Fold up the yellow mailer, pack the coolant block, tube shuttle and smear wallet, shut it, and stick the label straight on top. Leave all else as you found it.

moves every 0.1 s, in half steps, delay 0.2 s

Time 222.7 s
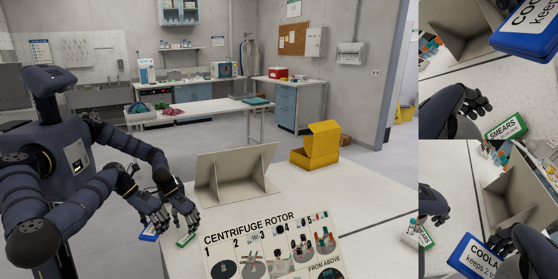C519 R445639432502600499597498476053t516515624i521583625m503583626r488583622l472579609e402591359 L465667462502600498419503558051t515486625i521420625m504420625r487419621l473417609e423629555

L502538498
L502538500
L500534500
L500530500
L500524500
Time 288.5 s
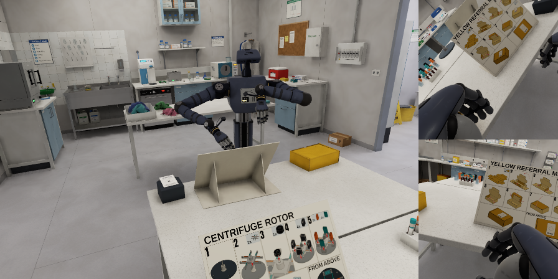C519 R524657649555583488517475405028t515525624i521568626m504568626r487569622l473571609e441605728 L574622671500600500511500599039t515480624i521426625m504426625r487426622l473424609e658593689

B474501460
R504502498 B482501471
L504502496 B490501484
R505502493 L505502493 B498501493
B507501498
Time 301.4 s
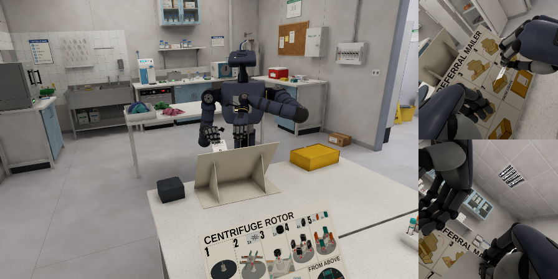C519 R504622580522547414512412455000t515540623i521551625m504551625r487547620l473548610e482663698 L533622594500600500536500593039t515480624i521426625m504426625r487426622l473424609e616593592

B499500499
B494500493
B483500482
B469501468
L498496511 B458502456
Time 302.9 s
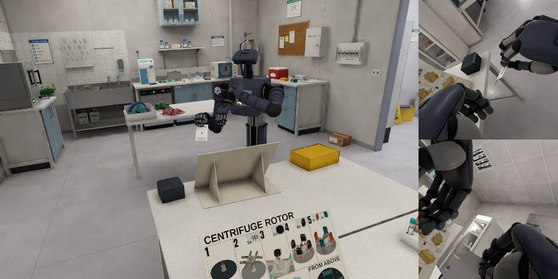C519 R481622667484547413492412454000t515540623i521551625m504551625r487547620l473548610e513663786 L513621668500600500571500570039t515480624i521426625m504426625r487426622l473424609e587593632

L498504491 B491501491
R498504491 L498504491 B498500504
L499502493 B500500516
R500500497500498500500 B500500528
R504498502 B499500539
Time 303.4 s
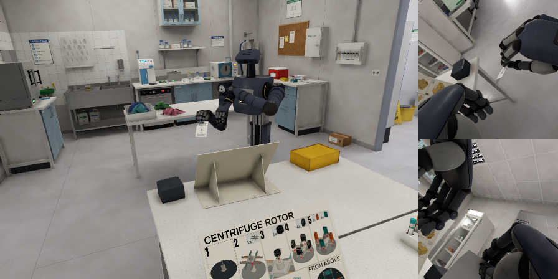C519 R482622677479547414489412454000t515540623i521551625m504551625r487547620l473548610e518663792 L514622676500600500575500567039t515480624i521426625m504426625r487426622l473424609e587593636

L504498502 B498500549
R503500498 B498500558
B498500566
B498500572
L502500499 B498500576
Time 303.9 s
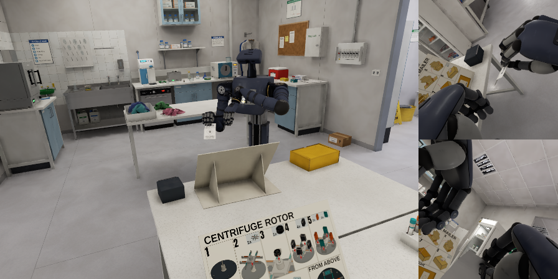C519 R499622661496547412498412453000t515540623i521551625m504551625r487547620l473549610e513663778 L531622666500600500562500579039t515480624i521426625m504426625r487426622l473424609e613593640

B497500579
B497500580
B497500579
B497500576
Rt501510497m500495498 B497500572
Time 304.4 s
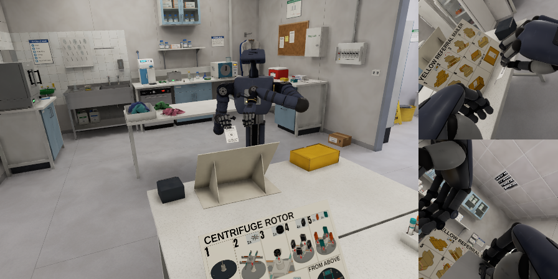C519 R532622642521547414511412455000t515540623i521551625m504551625r487547620l473549610e512663759 L561622656500600500537500593039t515480624i521426625m504426625r487426622l473424609e648593655

B498500566
B498500558
B498500549
B499500539
B499500527
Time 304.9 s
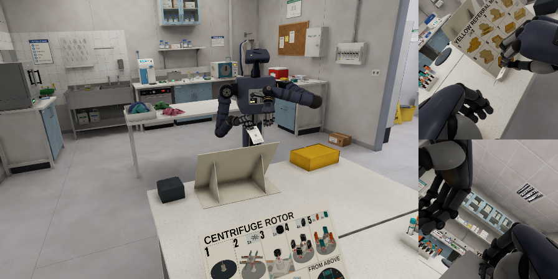C519 R561622634540547421521412458000t515540624i521551625m504551625r487547620l473549610e514663745 L586622654500600500515500599039t515480624i521426625m504426625r487426622l473424609e668593670

R496500500 L496500500 B499500515
hold
hold
hold
hold
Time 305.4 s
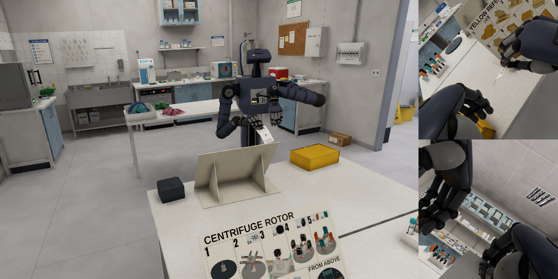C519 R572622633547547425525412460000t515540624i521551625m504551625r487547620l473549610e516663740 L596622655500600500506500600039t515480624i521426625m504426625r487426622l473424609e676593678

hold
Re488498497
Re459492488
Re438484480
Re436480478
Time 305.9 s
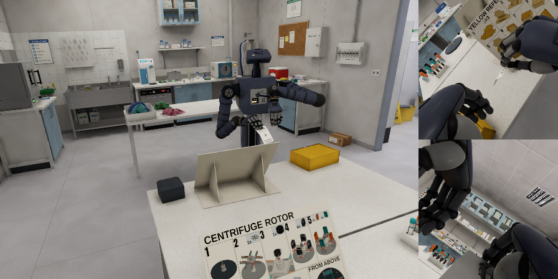C519 R572622633547547425525412460000t515540624i521551625m504551625r487547620l473549610e512662739 L595622655500600500506500600039t515480624i521426625m504426625r487426622l473424609e676593678

Re440478478
Re444478479
R500500500e448476477
Re452474478
Re454474476
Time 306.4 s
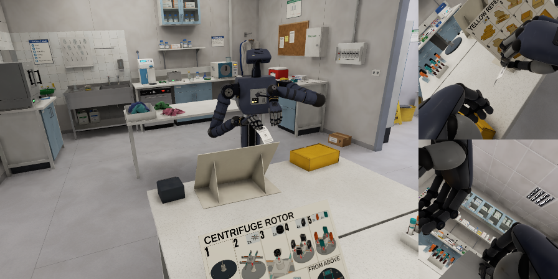C519 R572622633547547425525412461000t515540624i521551625m504551625r487547620l473548610e496656733 L595622655500600500506500600039t515480624i521426625m504426625r487426622l473424609e676593678

Re454472474
Re456468474
R502498500e456464472
Re457462470
Re457458466
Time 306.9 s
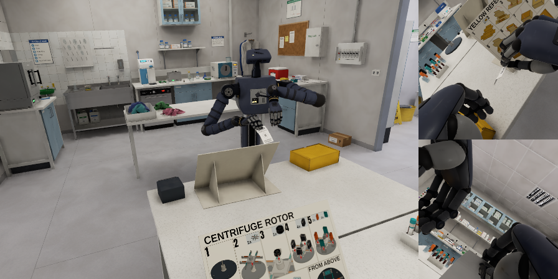C519 R572622633547547425525412461000t515540624i521551625m504551625r487547620l473549610e487650728 L595622655500600500506500600039t515480624i521426625m504426625r487426622l473424609e676593678

Re455454464
R498498500e455448462
Re458442458
Re471454467
hold
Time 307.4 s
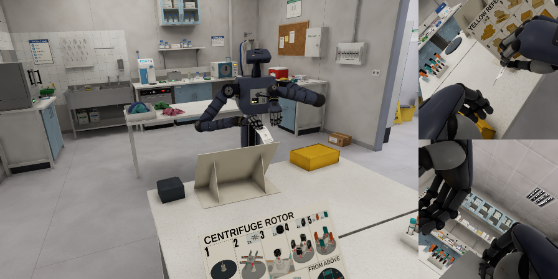C519 R572622633547547425525412461000t515540624i521551625m504551625r487547620l473549610e475639718 L595622655500600500506500600039t515480624i521426625m504426625r487426622l473424609e676593678

hold
hold
R532530485498510496500e549548494 L538484483502508502500
R563558470499520492500e603590495 L576470463502518504500
R589566466497522490500e629598498 L603468453502522504500
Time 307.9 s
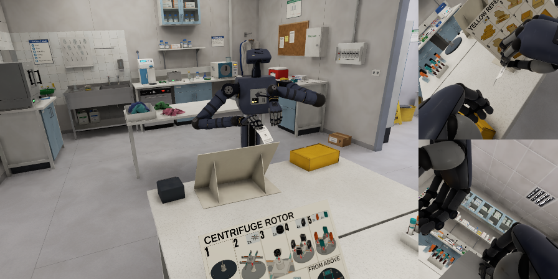C519 R572622633546547424525411461000t515540624i521551625m504551625r487547620l473549610e475637714 L596622655500600500507500600039t515480624i521426625m504426625r487426622l473424609e679593680

R595558467495516491500e629578500 L607474454502522504500
R594546464491508491500e621558495 L599478455502522504500
R590534460487502489500e610536486 L591480454502522504500
R592520464487496491500 L591482450500522504500
R599508473487492493500 L595486448499520506500
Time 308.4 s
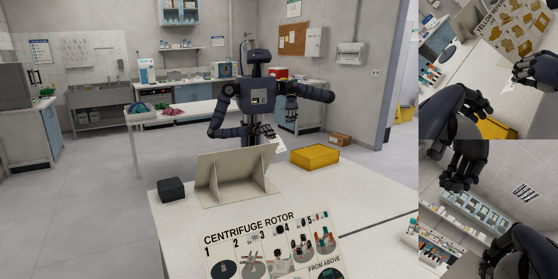C519 R595637623539538417511408463000t515540624i521551625m504551625r487547620l473548610e508655712 L621614643496600502526499596039t515480624i521426625m504426625r487426622l473424609e702591697

R606498488492492495500 L599496451499520506500
R608492502498496500500 L599508455500520504500
R607486512504498504500 L594526460500520502500
R605484516507500507500t500510496e591494490 L587544466500520502500
R605484520509502509500e581482475 L581562471500518500500
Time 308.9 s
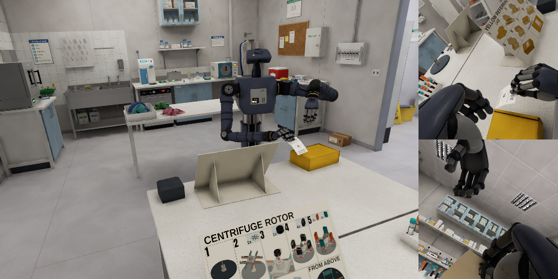C519 R623638619545531416509405470000t515540624i521551625m504551625r487547620l473548610e532656706 L647613631493600504544500590039t515480624i521426625m504426625r487426622l473424609e711593708

R602488521511504511500e572468460 L577570475500516500500
R590498524515504513500e562462459 L570572476500514500500
R574504525515502515500e551464467 L566570480498514500500
R543504518509500511500e530478481 L566572482498512500500
R513502507 L570576484500512498500
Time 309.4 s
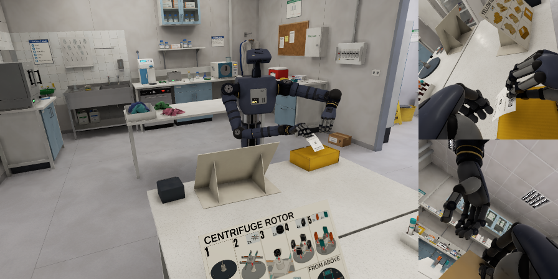C519 R649636624539543419517410460000t515540623i521551625m504551625r487547620l473548610e551648698 L668630623492600505558500582039t515480624i521426625m504426625r487426622l473424609e712599713

L568580486500510498500
L559578487498508498500
L537550493
R502498500 L514518499500502500500
R500498502
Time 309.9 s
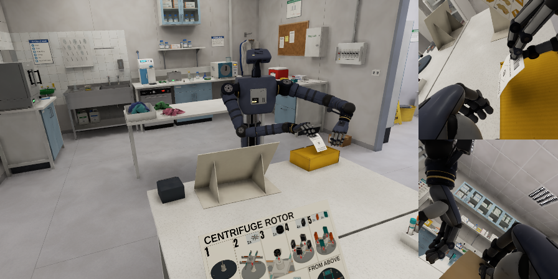C519 R652637626538547420520412458000t515540623i521551625m504551625r487547620l473548610e552647697 L684649620493600506564500576039t515480624i521426625m504426625r487426622l473424609e710604712

hold
R498500500
hold
R500500498
hold
